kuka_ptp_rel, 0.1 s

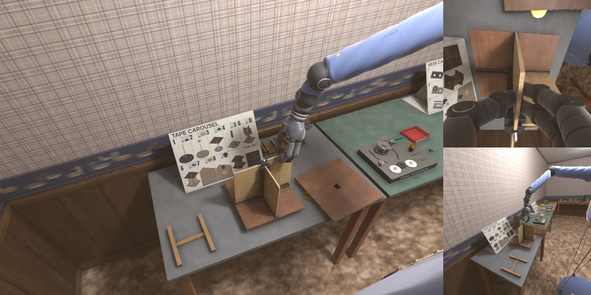R joints 107 18 -127 100 -37 20 -16, 735 59 248, -13 33 -94, -98 -19 6, 0, tips 0 -11 175, 15 11 177, -15 11 178. Torso joints 813. Base. Camera 30 354 1017, 73 -6 -68, -16 -98 -8

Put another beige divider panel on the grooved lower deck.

PTP_REL {A1 -0.36, A2 0.03, A3 0.02, A4 -0.17, A5 0.16, A6 0.04, A7 -0.13}
